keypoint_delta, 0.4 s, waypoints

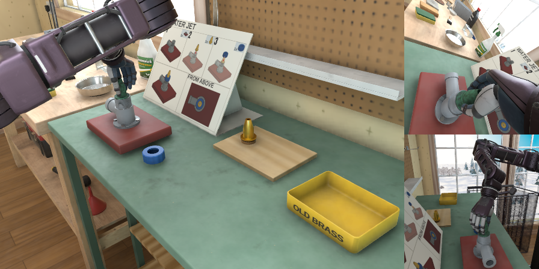R -260 374 1012, 0 100 0, 6 0 100, 27, tips 13 20 104, 18 59 106, 3 59 105, -10 59 102, -23 61 92. Base. Camera 515, -3 47 88, 100 7 0

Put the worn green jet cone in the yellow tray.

R501499500500501519498501482t502521493i500487496m500494498r500494500l500495500 B500500500
